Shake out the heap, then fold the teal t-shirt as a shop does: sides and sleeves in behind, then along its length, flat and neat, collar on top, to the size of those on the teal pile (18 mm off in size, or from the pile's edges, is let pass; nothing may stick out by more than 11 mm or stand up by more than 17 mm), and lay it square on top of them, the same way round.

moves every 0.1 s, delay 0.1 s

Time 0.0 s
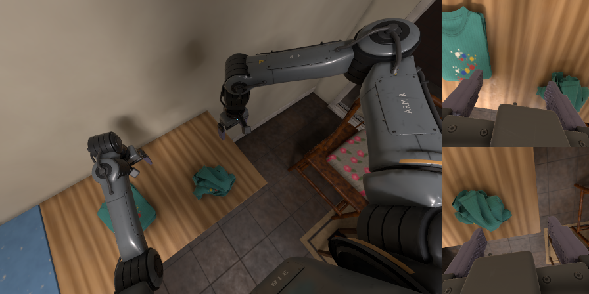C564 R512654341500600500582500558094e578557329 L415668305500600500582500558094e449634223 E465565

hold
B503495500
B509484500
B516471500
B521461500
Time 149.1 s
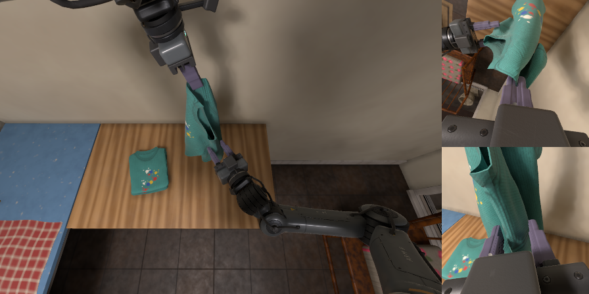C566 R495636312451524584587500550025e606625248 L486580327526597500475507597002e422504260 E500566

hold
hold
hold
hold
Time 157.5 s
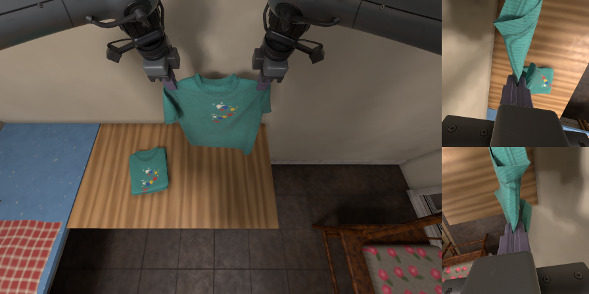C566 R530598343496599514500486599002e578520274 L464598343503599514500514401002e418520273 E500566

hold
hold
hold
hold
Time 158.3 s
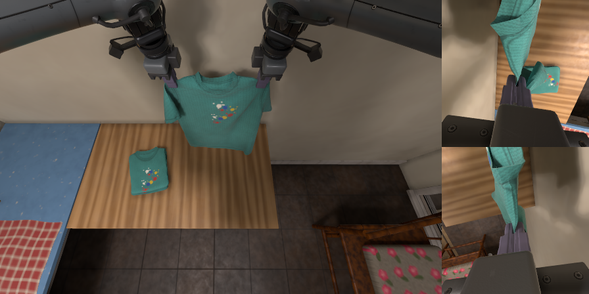C566 R529599348496599517500483599002e575522276 L464599348503599517486517402002e421521274 E500566

R499505523504500500500 L499505523505516503500
R499505523505500500500 L499505523505516504500e506510507
R499505523505500500500 L500505522505517504500
R499506522504500500500 L500506521505516503500
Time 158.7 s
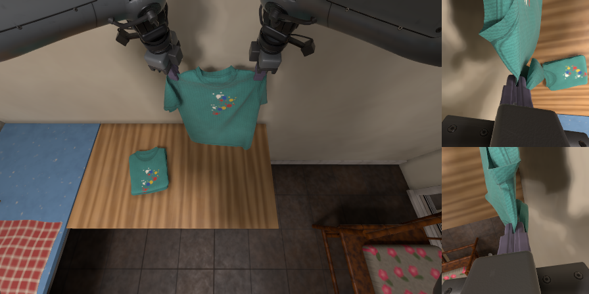C566 R529602359496597523500477597002e571526279 L464602358503597523462522410002e425525278 E500566

R499507518504500500500 L500507518505515503500e502511506
R500509514503500500500 L500509515504514504500e503512506
R500509513503500500500 L500510513503513504500e504511506
R500509513503500500500 L500509513503513504500e502512506
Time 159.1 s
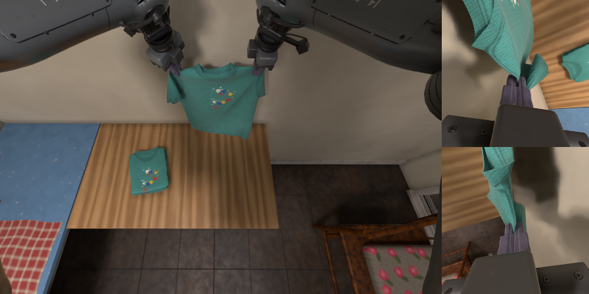C566 R529605366496596527500473596002e567530282 L464605366503596528441525423002e427529280 E500566

R501510513503501500500 L500509512504513504500
R500510513504500500500 L500510512504513505500
R499510512503500500500 L500510513503513505500
R500508512503500500500e497512505 L500509512503512504500e502511505
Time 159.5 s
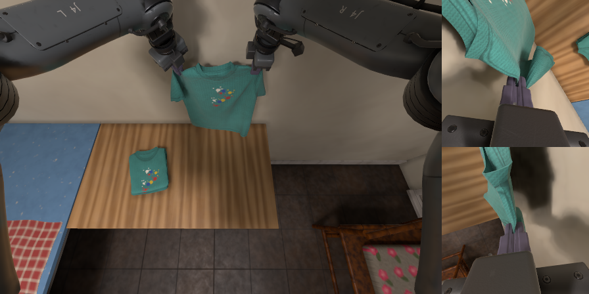C566 R529610372496595532501468595002e566534284 L464610372503595532425523438002e430533282 E500566

R500505508 L499504507502507502500
L499502502
L501499501501501500500
hold
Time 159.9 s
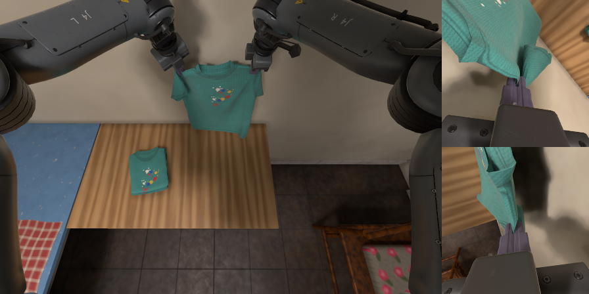C566 R529612375496594534501466594002e565536285 L464612374503594534419523445002e429536283 E500566

hold
hold
hold
hold
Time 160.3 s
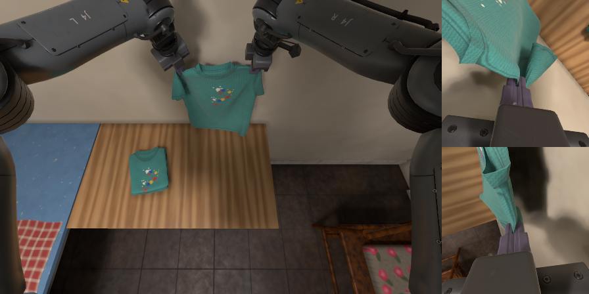C566 R529612375496594534501466594002e565536285 L464612374504594535419523446002e429535283 E500566

hold
hold
hold
hold
